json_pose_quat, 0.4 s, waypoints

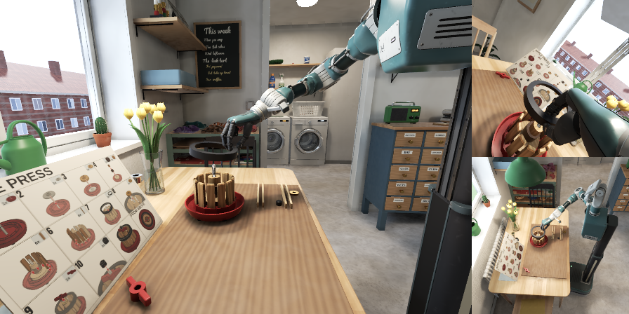R 493 -78 987, 25 24 -94, 69 64 35, 8, tips 14 35 124, 23 57 126, 7 59 125, -10 42 56, -22 42 51. Base. Camera 254 612 1136, 31 -92 -24, -95 -31 -1
{"arm": {"position": [0.493, -0.078, 0.987], "rotation": [0.067, 0.391, 0.903, 0.163], "gripper": 0.008, "thumb": [0.014, 0.035, 0.124], "index": [0.023, 0.057, 0.126], "middle": [0.007, 0.059, 0.125], "ring": [-0.010, 0.042, 0.056], "little": [-0.022, 0.042, 0.051]}, "base": [0.000, 0.000, 0.000]}

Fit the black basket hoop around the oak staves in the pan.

{"arm": {"position": [0.505, -0.104, 0.941], "gripper": 0.000, "thumb": [0.017, 0.048, 0.119], "index": [0.022, 0.049, 0.123], "middle": [0.006, 0.052, 0.122], "ring": [-0.010, 0.041, 0.057], "little": [-0.021, 0.042, 0.051]}, "base": [-0.001, 0.000, 0.000]}
